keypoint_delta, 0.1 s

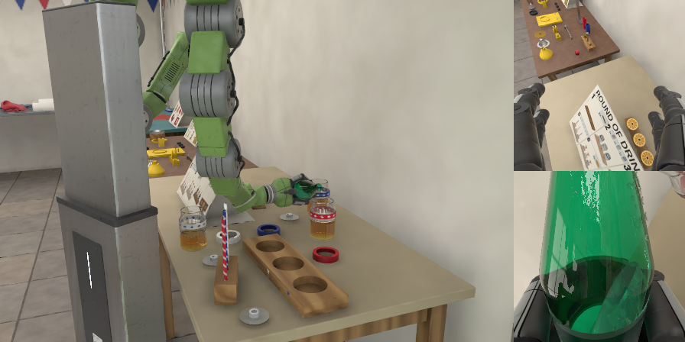R 172 430 1403, 87 5 49, 12 94 -31, 0, tips 18 -8 143, 18 3 140, -18 6 142, -18 -4 142. L -204 128 1676, 9 64 76, 99 0 -11, 126, tips 18 74 147, 18 -74 147, -18 -74 147, -18 74 147. Base. Camera 543, 0 25 97, 100 1 0

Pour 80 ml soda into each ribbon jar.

R471485482501529497499527492t500516492i500482490m500475486r500525486 L500500499 B500500500
